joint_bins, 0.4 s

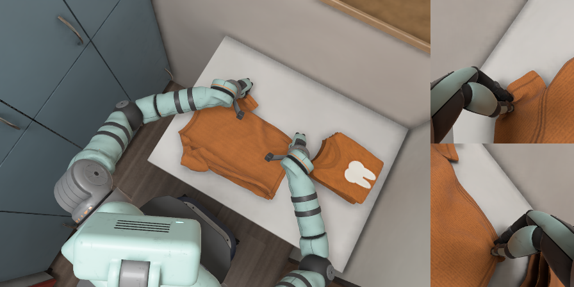R joints 47 28 -42 93 49 -87 66, 554 -76 14, 0 0 -100, 97 24 0, 0, tips 11 31 106, 14 44 106, 4 41 105. L joints 45 33 -35 89 48 -86 66, 589 168 14, 0 1 -100, -100 3 0, 0, tips 12 -31 105, 19 -41 105, 3 -40 105. Torso joints 234. Base. Camera 190 -46 1146, 18 15 -97, 64 -76 0

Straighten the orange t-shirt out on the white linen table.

131 127 129 126 121 134 126 0 128 128 128 128 128 128 128 128 128 128 133 131 132 125 129 128 0 128 128 128 128 128 128 128 128 128 128 128 128 128
